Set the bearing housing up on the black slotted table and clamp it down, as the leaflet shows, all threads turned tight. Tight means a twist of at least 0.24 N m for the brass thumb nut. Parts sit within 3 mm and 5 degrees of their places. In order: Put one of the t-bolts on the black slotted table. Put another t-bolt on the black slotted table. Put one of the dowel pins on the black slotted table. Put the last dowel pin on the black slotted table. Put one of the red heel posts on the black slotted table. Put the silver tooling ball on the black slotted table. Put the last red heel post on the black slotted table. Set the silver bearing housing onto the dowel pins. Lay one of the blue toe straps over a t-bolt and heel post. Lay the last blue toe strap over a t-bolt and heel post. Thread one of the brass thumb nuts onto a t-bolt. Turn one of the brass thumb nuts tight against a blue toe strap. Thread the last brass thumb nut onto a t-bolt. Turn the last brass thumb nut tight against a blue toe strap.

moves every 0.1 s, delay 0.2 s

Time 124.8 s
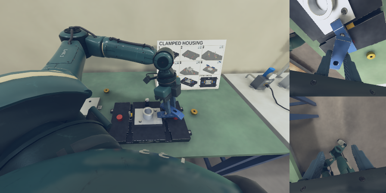C546 R620583216499600500514500401061e605540147 L526595321523595479568500574027e438538347 E542546

B511486573
B512485577
B513485580
B513485581
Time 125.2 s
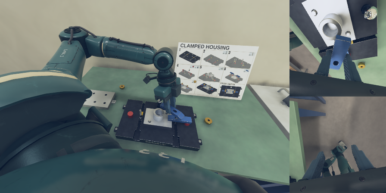C546 R620583216499600500514500401061e602540145 L526595321523595479568500573027e440538349 E542546

B512485579
B511485576
B511486573
B510487567
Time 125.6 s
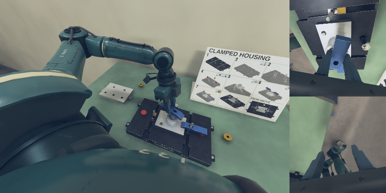C546 R620583216499600500514500401061e602540145 L526595321523595479568500574027e440538348 E542546

B509488560
B508490553
B507492544
B505493534
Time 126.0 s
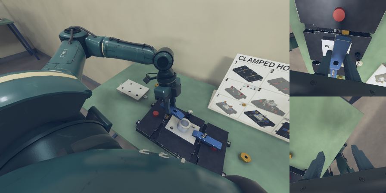C546 R620583216499600500514500401061e602540145 L526595321523595479568500573027e440538348 E542546

B503495523
B501498512
hold
hold
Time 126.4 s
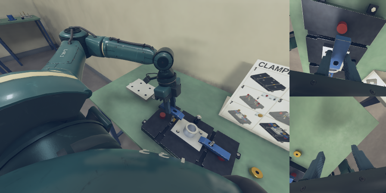C546 R620583216499600500514500401061e602540145 L526595321523595479568500573027e440538348 E542546

hold
hold
hold
hold
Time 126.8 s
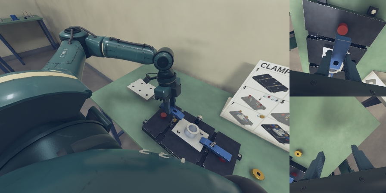C546 R620583216499600500514500401061e602540145 L526595321523595479568500573027e440538348 E542546

E492500
E467500
E434500
E404500
E390500
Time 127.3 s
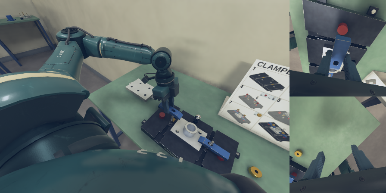C546 R621583221499600500518500402061e605540149 L523595322524595480565500576027e436538346 E540546

E395500
E421500
hold
hold
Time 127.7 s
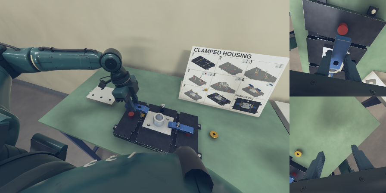C546 R614583272499600499556500417061e629540200 L483595325530595491528500596027e394538311 E516546

hold
hold
hold
hold
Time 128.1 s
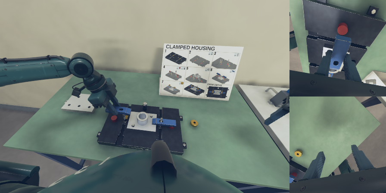C546 R606583290499600499569500427061e632540221 L468595321531595496513500599027e383538294 E507546

hold
L500500500
L501502500
L501504500
L502505500
L502505500
L501505500
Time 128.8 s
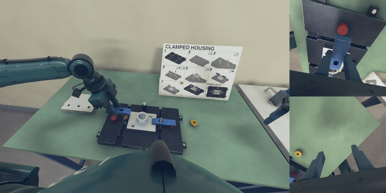C546 R606583290499600499569500427061e632540221 L469596321531595496513500599027e383538294 E507546

L501505500500501500500
L501505500
L501504500
L501504500
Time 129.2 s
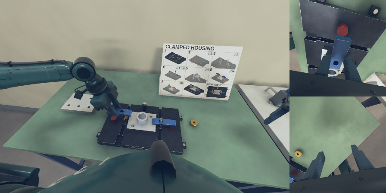C546 R606583290499600499569500427061e632540221 L469599321531595496513500599027e383539294 E507546

L500505500
L500505500
L500505500
L500504500
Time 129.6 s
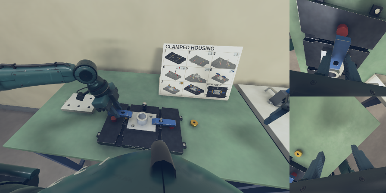C546 R606583290499600499569500427061e632540221 L470601321531595496514500599027e384540295 E507546

L500504500
L500505500
L500505500
L500505500
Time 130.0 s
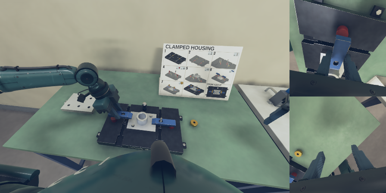C546 R606583290499600499569500427061e632540221 L470603321531595496513500599027e384541295 E507546

L500504500
L500504500
L500505500
L500505500
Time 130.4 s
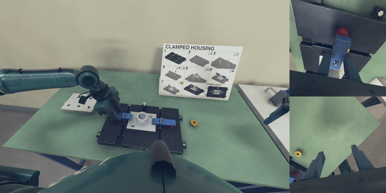C546 R606583290499600499569500427061e632540221 L470606321531595496513500599027e384542295 E507546

L500505500
L500505500
L500505499
L500504500
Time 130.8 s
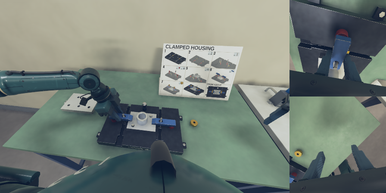C546 R606583290499600499569500427061e632540221 L470608322531595496513500599027e384543296 E507546

L500504500
L500505500
L499506500
L500499500500500500500
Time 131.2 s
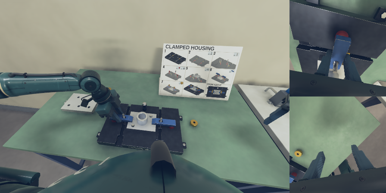C546 R606583290499600499569500427061e632540222 L470610322532595496514500599027e384544296 E507546

hold
hold
hold
hold
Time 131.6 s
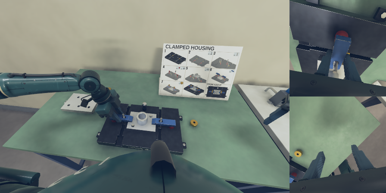C546 R606583290499600499569500427061e632540221 L470610322532595496513499599027e384544295 E507546

hold
L499500500500500501514
hold
hold
hold
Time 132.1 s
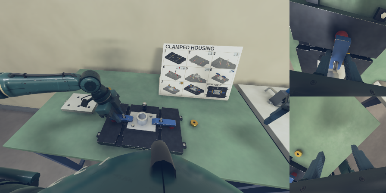C546 R606583290499600499569500427061e632540222 L470610322531595497513499599034e384544296 E507546

R497502502500499500497 L500497499
R491506506500498500500 L501489499
R482512511500496500500 L499478500
R473518517500493500500 L494468500
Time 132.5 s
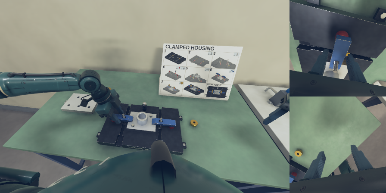C546 R605584291499600499570500428058e632540222 L470609321531595496513499599041e384544296 E507546

R466523521500491500500 L484463499500500502500
R462525524501490500500 L467469497500500505500
R460525525501490500500 L454476495500500507500
R460525525500490500500 L448481494501501508500
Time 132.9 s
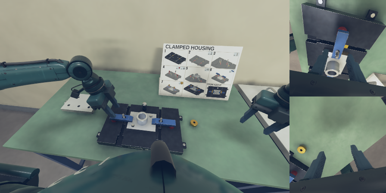C546 R593592299500600499577500436058e632541233 L465596321529596497513499599041e382540293 E507546

R460526525500490501500 L446484494501501508500
R460526525501490501500e484508544 L445485494500500508500
R462526524501490500500 L445486493500500509500
R465526523501490500500 L445487494501501509500
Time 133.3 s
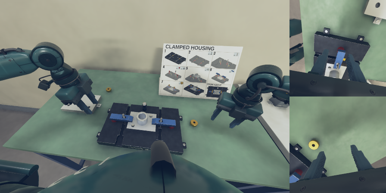C546 R574605311500600499587500450058e626546258 L440587318517599498514499599041e370538274 E507546

R470525518500492500500 L446489494501501509500
R480521512501494500500 L448490495500500508500
R489514507501496500500 L454493496500500507500
R496507503 L466499496500500506500
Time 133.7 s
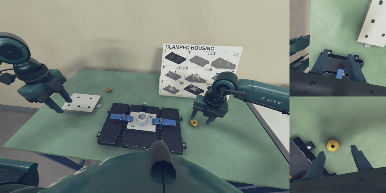C546 R562614319500600500592500460058e620550270 L420582316507600500515499599041e366539263 E507546

L479503498500500504500
L491503499500500502500
hold
hold
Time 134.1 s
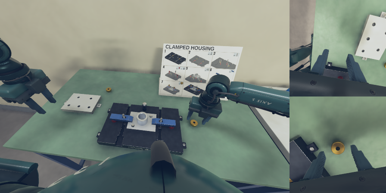C546 R561617320500600500593500462058e617552273 L407582315500600500515500599041e364540255 E507546

R500509500500500501500
R500517500
R500519499
R500515500
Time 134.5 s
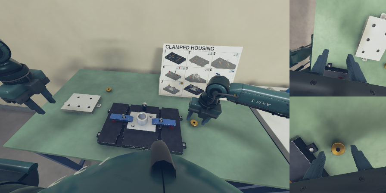C546 R561619320500600500593500462058e618552273 L407582315500600500515500599041e364540255 E507546

R500509500
hold
R500500500
R500500500500500500460
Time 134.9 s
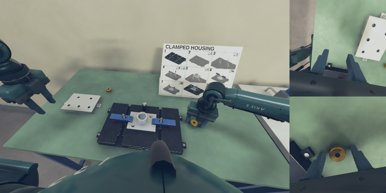C546 R561625320499600500593501462058e617555273 L407582315500600500515500599041e364540255 E507546

R500500500500500500460
R500500500500500500460
R500500500500500500460
R500500500500500500462
hold
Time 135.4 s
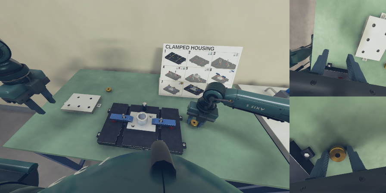C546 R561625320499600500593501462038e617555273 L407582315500600500515500599041e364540255 E507546

hold
hold
R498490500500499500500
R494480499500498500500
R481471498500490500500
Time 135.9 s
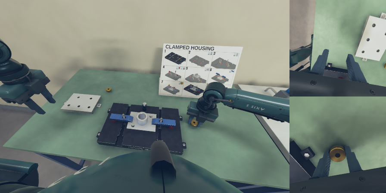C546 R561625320500600500593500463033e617555273 L407582315500600500515500599041e364540255 E507546

R468467495500482500500
R460466495500478500500
R456468494500476500500
R453469494500475500500e471486530
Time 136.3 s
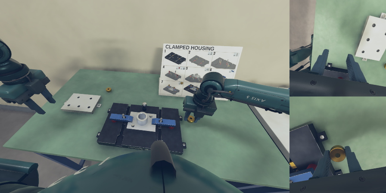C546 R551612319499600500598501480033e614552277 L407582315500600500515500599041e364540255 E507546

R453471494500475500500e466485530
R454473494500477500500e466487527
R457477494500479500500e465489524
R466486496500483500500e471491518
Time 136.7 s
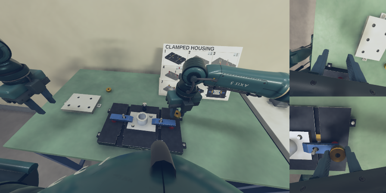C546 R531599317500600500599500517033e603546289 L407582315500600500515500599041e364541255 E507546

R477495498500488500500e480498511
R489499499500494501500e490499505
R497500499500498501500e497500501
hold
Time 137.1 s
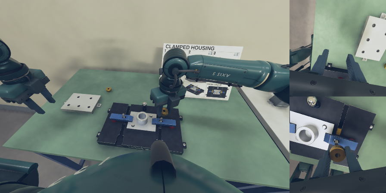C546 R518594315500600500592500538033e591542297 L407582315500600500515500599041e365541255 E507546

hold
hold
R500502500
R500504500
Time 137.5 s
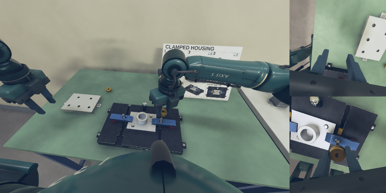C546 R518594315499600500592501539033e590543298 L407582315500600500515500599041e364540255 E507546

R500505500
R500505501
R500506501
R500506500
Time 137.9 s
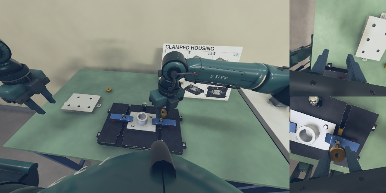C546 R517596315499600500592501539033e590544298 L407582315500600500515500599041e364540255 E507546

R500505500
R500505500
R500505500
R499505500
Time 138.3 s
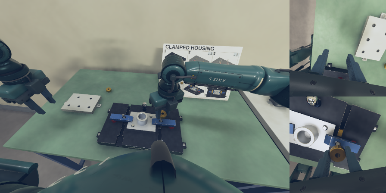C546 R518598315499600500592501539033e590545298 L407582315500600500515500599041e364540255 E507546

R499505500
R500505500
R500505500
R500505500
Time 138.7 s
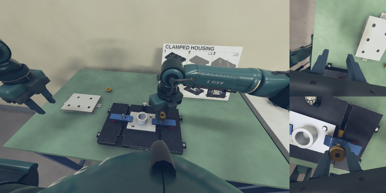C546 R517601315499600500592501539033e590546298 L407582315500600500515500599041e364540255 E507546

R500506500
R500506500
R500505500
R500505500
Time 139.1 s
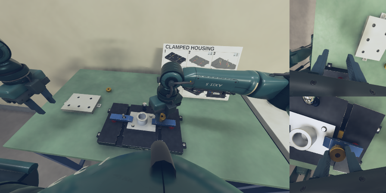C546 R517603315499600500592501539033e590547297 L407582315500600500515500599041e364540255 E507546

R500505500
R500505500
R500505500
R500505500
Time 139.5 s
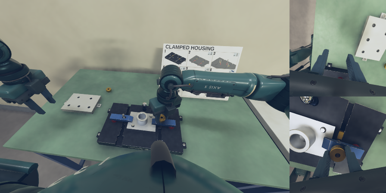C546 R517606315499600500592501539033e590549297 L407582315500600500515500599041e364540255 E507546

R500505500
R500506500
R500500500
hold
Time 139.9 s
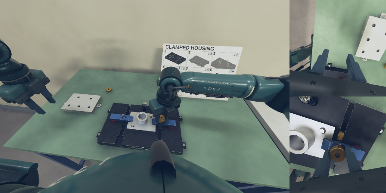C546 R517607316500600500592501539033e590550297 L407582315500600500515500599041e364540255 E507546

hold
hold
hold
hold
R500500500499523500500
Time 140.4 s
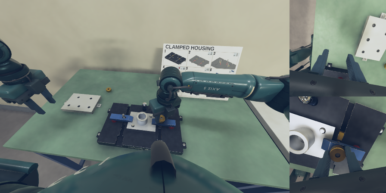C546 R517607316499600500592501539033e590549297 L407582315500600500515500599041e364540255 E507546

R500500500499546500500
R500500500499555500500
R500500500499555500500
R500500500499555500500
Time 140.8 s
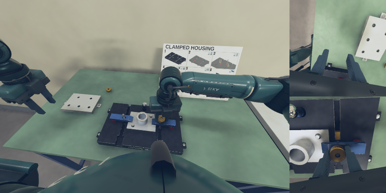C546 R517607316500600500599500486033e590551297 L407582315500600500515500599041e364540255 E507546

R500500500499555500500
R500500500499555500500
R500500500499555500500
R500500500499556500500
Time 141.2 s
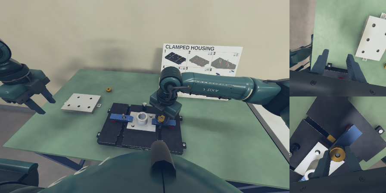C546 R517607316500600500558500419033e590553297 L407582315500600500515500599041e364540255 E507546

R500499500499556500500
R500499500499555500500
R499499500499555500500
R499499500499556500500
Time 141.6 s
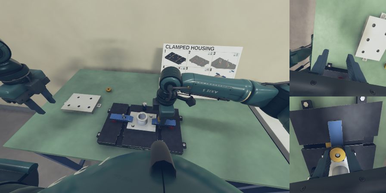C546 R518607316500600499490499400033e590555296 L407582315500600500515500599041e364540255 E507546

R500499499499556500500
R500499499499555500500
R500499500499555500500
R499499500499555500500
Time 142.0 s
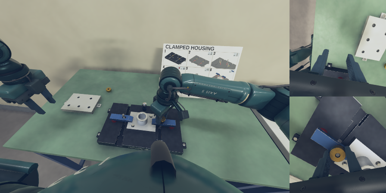C546 R517607315500600500415500448033e589558296 L407582315500600500515500599041e364540255 E507546

R499499500499555500500
R499499500499556501500
R500499500499556501500
R500499500499555500500
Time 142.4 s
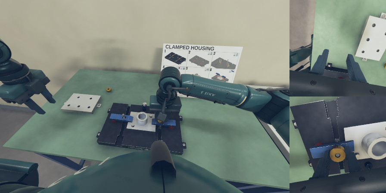C546 R517607315500600499401500516033e588560296 L407582315500600500515500599041e364540255 E507546

R499499500500552500500
R499499500500533500500
hold
hold
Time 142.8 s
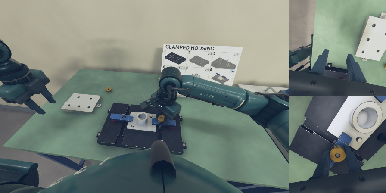C546 R517607315500600499440500580033e588564295 L407582315500600500515500599041e364540255 E507546

hold
R500500500500493501510
R500500500501483501500
R500500500501466500500
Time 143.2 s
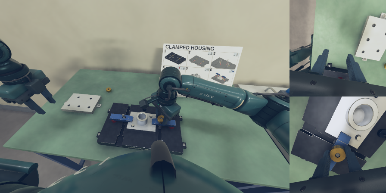C546 R517607315500600499442501582033e588564295 L407582315500600500515500599041e364540255 E507546

R500501500501452500500
R500501500501446500500
R501500500501445500500
R500500500501444500500
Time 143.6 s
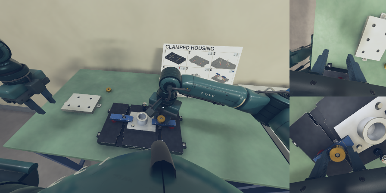C546 R517607316499600500408500539043e588562295 L407582315500600500515500599041e364540255 E507546

R500500500501444500500
R500500500500444500500
R500500500500444500500
R500500500501445501500
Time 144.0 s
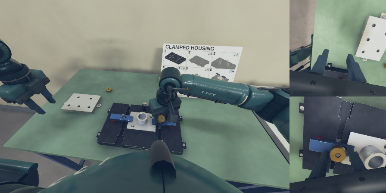C546 R517607315500600500409500459043e589559296 L407582315500600500515500599041e364540255 E507546

R500500499501445501500
R500500500501444500500
R500500500501444500500
R500500500501444500500
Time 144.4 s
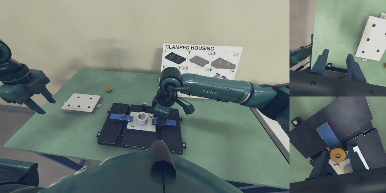C546 R517607315499600500468499405043e590556296 L407582315500600500515500599041e364540255 E507546

R500499500501444500500
R500500500500444500500
R500500500500445500500
R500500500501445501500
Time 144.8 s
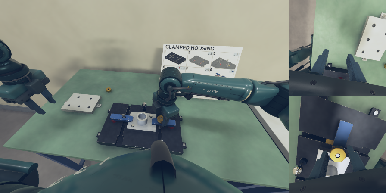C546 R517607316500600500548500412043e590554297 L407582315500600500515500599041e364540255 E507546

R500500500501444501500
R500500500501444500500
R500500500501444500500
R500500500501444500500
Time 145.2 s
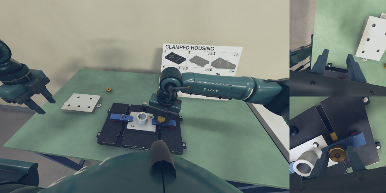C546 R517607316499600500597501476043e590552297 L407582315500600500515500599041e364540255 E507546

R500500500500450500488
R500500500500475500500
R500500500500505500500
R500500500500532500500
